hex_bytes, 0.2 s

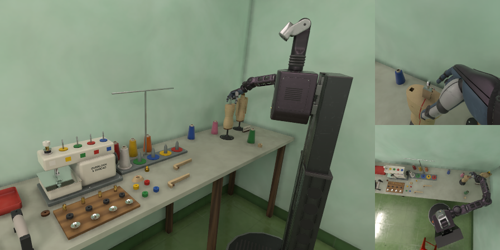R 341 344 1708, -36 87 -33, -68 -1 73, 45, tips 13 -4 105, 13 71 106, 6 37 55, -8 35 49, -18 35 44. Base. Camera 625, 1 30 95, 100 -5 0

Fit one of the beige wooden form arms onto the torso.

9898197CC80C7B17EF7AB7F98508018008008008007FF8218017F88248007FA80E800800800
